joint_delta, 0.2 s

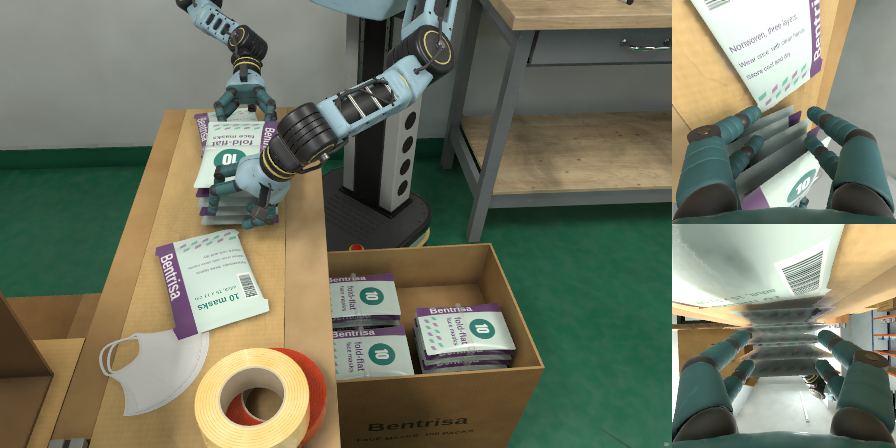R joints 39 32 -76 115 -3 -40 -35, 468 75 814, 65 64 -40, -70 72 2, 70, tips 19 -43 131, 19 43 131, -19 45 131, -19 -43 131. L joints 59 31 -36 46 82 -79 128, 652 256 822, 24 -58 -78, 56 -57 60, 47, tips 19 32 131, 19 -32 131, -19 -31 131, -19 32 131. Torso joints 611. Camera 1046 828 1397, -56 -49 -67, -66 75 1

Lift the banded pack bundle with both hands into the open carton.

R517494501505521483494501t500500500i500500500m500498501r500500501 L504503502515503486513499t500500500i500500501m500499501r500500501
